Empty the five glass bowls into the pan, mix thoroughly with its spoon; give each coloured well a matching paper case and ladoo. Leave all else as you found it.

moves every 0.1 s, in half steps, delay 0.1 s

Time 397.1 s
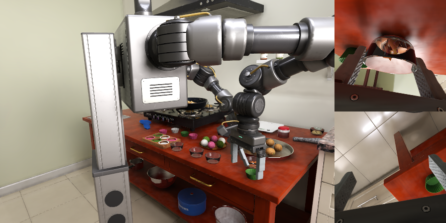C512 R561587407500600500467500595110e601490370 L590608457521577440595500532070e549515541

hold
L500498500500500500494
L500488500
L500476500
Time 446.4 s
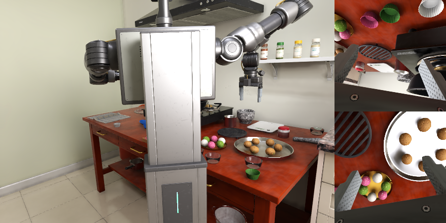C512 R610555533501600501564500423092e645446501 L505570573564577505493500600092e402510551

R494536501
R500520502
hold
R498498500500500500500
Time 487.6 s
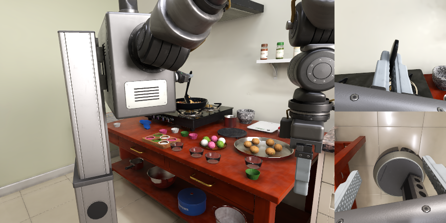C512 R566560345500600501443501418092e547450301 L542519630573500569565532431005e432493588

L426498476
L422496466
L452496452
L496496438
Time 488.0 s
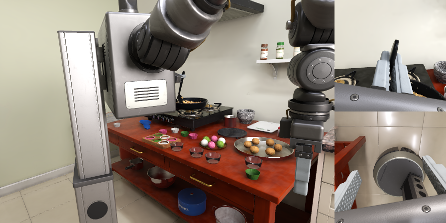C512 R565559345501600501443501418092e547450301 L528519623572500569565532431005e420492584

L540500435
L568502444
L582502464
L585500486e587512514
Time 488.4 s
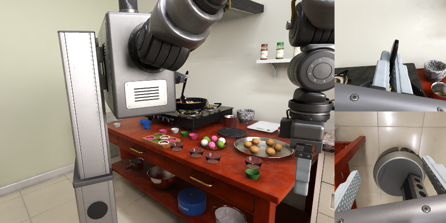C512 R566560345500600501443501418092e547450301 L540519612572500569565532431005e434496588

L585498508e579498511
L583498527
L572500548
L562500563
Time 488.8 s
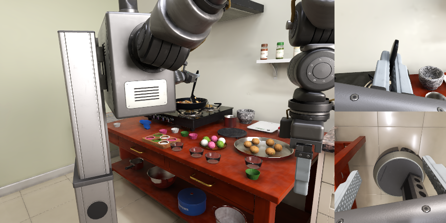C512 R566560345500600501443501418092e547450301 L557519617572500569566532432005e449495589

L541500576
L523500583
L497500588
L476500586
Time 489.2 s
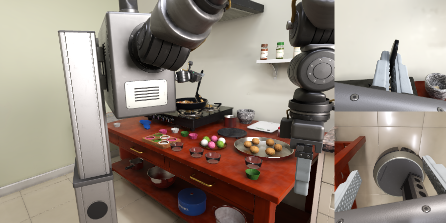C512 R566560345500600501443501418092e547450301 L563519634572500569565532431005e452494590

L452502578
L439502557
L436502511
L443504460
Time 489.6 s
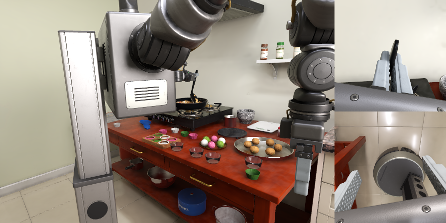C512 R566560345500600501443501418092e547450301 L552519644572500569565531431005e443494589

L450502426
L450498415
L446500413
L445498418
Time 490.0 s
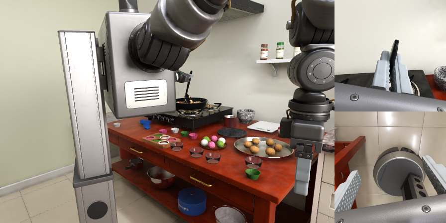C512 R566560345500600501443501418092e547450301 L541519628572500569565532431005e432493587

L453498424
L468496428
L513496444
L561498462e575512515
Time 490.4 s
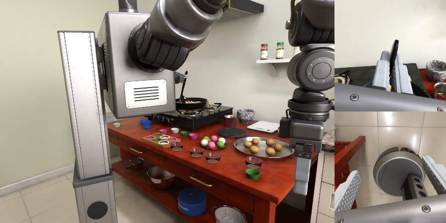C512 R565559345501600501443501418092e547450301 L536518614572500569565532431005e430494587

L588500486
L592500510
L582502532
L569500547
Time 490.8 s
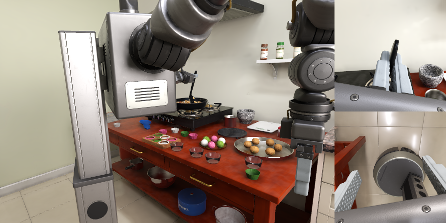C512 R566560345500600501443501418092e547450301 L554519615572500569565532432005e446496589

L555498564
L543500578
L523500586
L500500588
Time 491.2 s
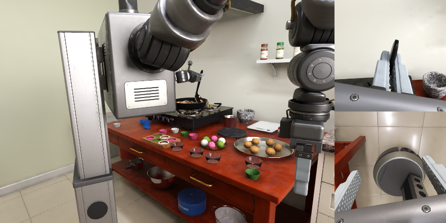C512 R566560345500600501443501418092e547450301 L564519630572500569565532431005e452495590

L472500584
L451500576
L431500564
L424502547
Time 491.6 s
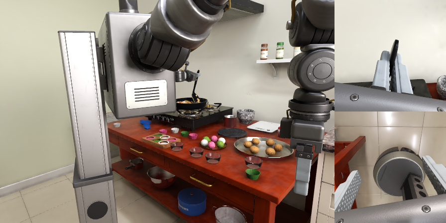C512 R566560345500600501443501418092e547450301 L555519646573500569565531431005e445494589

L426502520
L435502492
L463502452
L493504422
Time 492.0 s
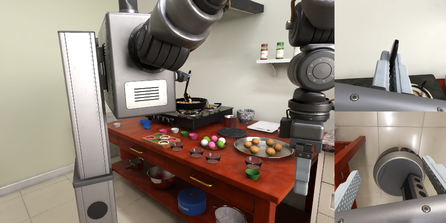C512 R565559345500600501443501418092e547450301 L542519645572500569565532431005e433493588

L508502418
L511500435
L507500463
L502498487
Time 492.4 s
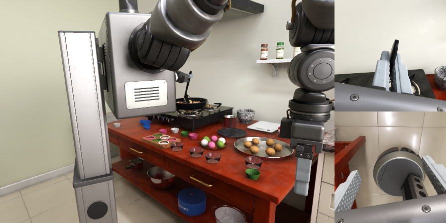C512 R566560345500600501443501418092e547450301 L544519631572500569565532431005e433494588

L500498500
hold
hold
hold
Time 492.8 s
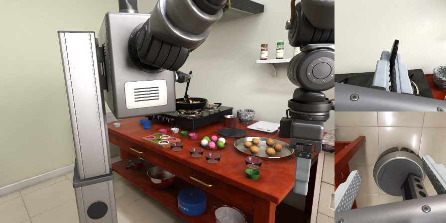C512 R566560345500600501443501418092e547450301 L544519631572500569565532431005e433494588

hold
L501498499
hold
hold
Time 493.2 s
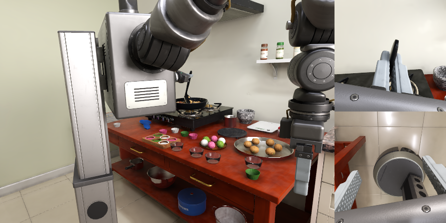C512 R566560345500600501443501418092e547450301 L544519631572500569565532431005e434494588

hold
hold
hold
L494500476
